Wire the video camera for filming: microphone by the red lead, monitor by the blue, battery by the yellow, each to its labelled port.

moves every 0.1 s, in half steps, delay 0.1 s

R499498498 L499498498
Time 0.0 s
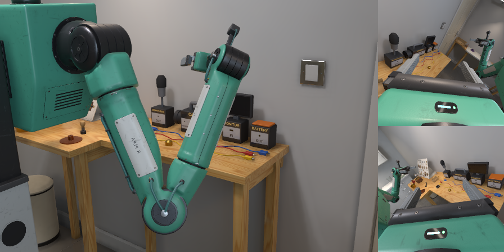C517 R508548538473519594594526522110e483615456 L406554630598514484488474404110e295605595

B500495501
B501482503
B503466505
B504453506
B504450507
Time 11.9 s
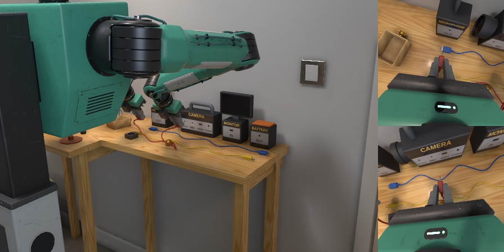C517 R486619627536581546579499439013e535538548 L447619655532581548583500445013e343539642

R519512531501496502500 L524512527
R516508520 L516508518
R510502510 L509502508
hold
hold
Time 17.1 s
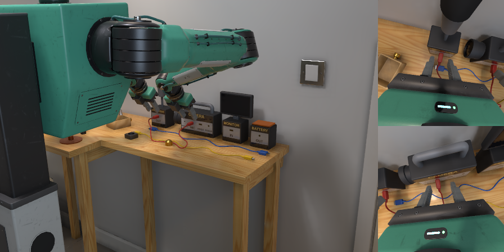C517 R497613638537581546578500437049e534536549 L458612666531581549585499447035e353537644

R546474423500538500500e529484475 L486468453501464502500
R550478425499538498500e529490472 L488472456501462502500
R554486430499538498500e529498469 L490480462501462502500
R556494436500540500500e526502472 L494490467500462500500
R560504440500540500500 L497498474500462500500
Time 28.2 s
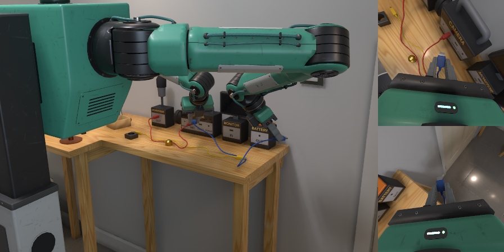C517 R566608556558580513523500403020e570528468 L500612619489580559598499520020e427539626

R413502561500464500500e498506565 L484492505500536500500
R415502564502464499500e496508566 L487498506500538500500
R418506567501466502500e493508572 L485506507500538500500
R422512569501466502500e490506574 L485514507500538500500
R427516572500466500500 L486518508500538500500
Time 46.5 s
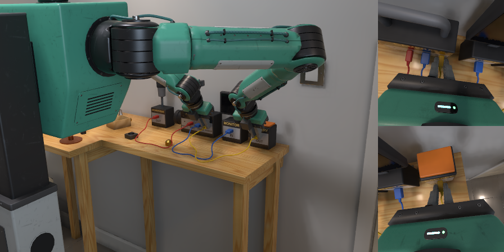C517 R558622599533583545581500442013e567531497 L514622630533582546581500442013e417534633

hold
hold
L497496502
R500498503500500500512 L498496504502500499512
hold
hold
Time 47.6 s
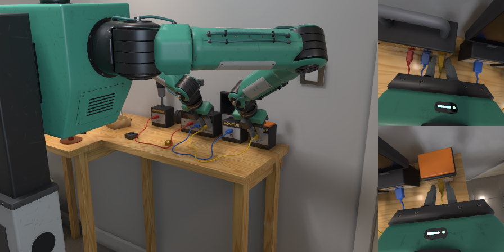C517 R558621599533583545581500442035e567531496 L514620630534581547581500442025e417532633

R481440469499500498524 L473442473499500498540
R476438450 L459438464500500500520
R471436437 L447436455
R470434429e506470437 L442436449e470454513
R470436427e505470432 L439436449498498501500e472454509
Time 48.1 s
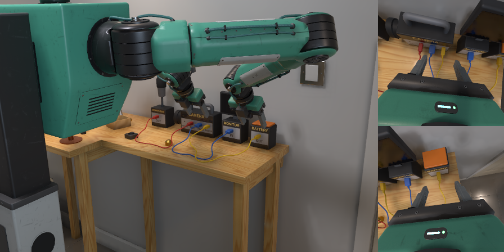C517 R553606587533583545581500441070e569523486 L504605621534581547581500441070e411523636

R470436427e501472430 L438436450e472460509
R469440428e498478430 L438438450e475462507
R473448443e497484444 L449450458e481468505
R479464458500500500500e496490460 L464464470e487476503
R490480477 L480482485
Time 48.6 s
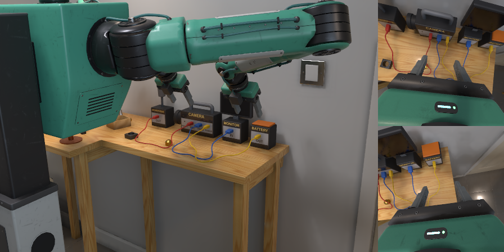C517 R546591570533583546581500442070e569517468 L490590609534581547581500442070e404512638

L492492496
R498498501
L497498500
hold
hold
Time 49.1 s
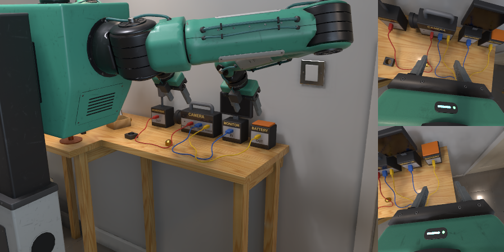C517 R546590569533583545581500441070e569516465 L489589608533582547581500442070e403510638

hold
hold
hold
hold
hold
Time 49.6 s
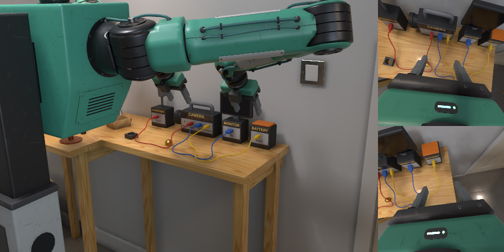C517 R546590569533583546581500441070e569516465 L489589608533582547581500442070e403510638

hold
hold
hold
hold
hold
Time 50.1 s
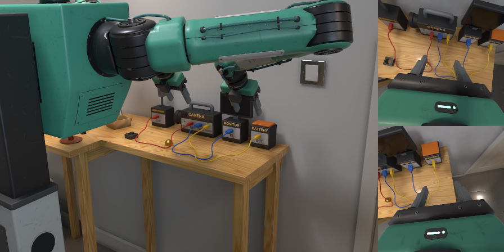C517 R546590569533583546581500441070e569516465 L489589608533582547581500442070e403510638

done
